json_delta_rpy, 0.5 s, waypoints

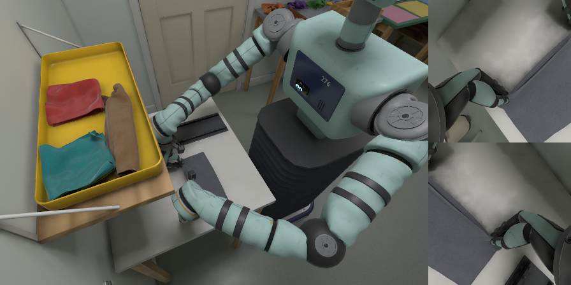R 515 -84 18, -59 6 -80, 81 3 -59, 0, tips 13 33 105, 19 42 106, 5 42 106. L 515 113 18, -59 -7 -80, -80 4 59, 0, tips 12 -31 105, 18 -42 105, 4 -41 105. Base. Camera 583 335 709, -26 -53 -80, -91 41 3

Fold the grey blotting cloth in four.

{"right": {"position": {"x": 2.4, "y": 0.4, "z": -0.2}, "rotation": {"roll": 0.0, "pitch": -0.2, "yaw": 0.0}, "thumb": {"thumb_x": 0.9, "thumb_y": 3.5, "thumb_z": -3.0}, "index": {"index_x": -1.3, "index_y": 3.6, "index_z": -1.0}, "middle": {"middle_x": -1.0, "middle_y": 6.0, "middle_z": -1.0}}, "left": {"position": {"x": 1.7, "y": 0.0, "z": -1.0}, "rotation": {"roll": 0.0, "pitch": -0.2, "yaw": 0.0}, "grip": 0.01, "thumb": {"thumb_x": 1.5, "thumb_y": -5.0, "thumb_z": -4.0}, "index": {"index_x": -0.6, "index_y": -2.6, "index_z": -1.5}, "middle": {"middle_x": -1.0, "middle_y": -7.0, "middle_z": -1.0}}, "base": {"forward": -0.2, "left": 0.0, "turn_left": 0.0}}
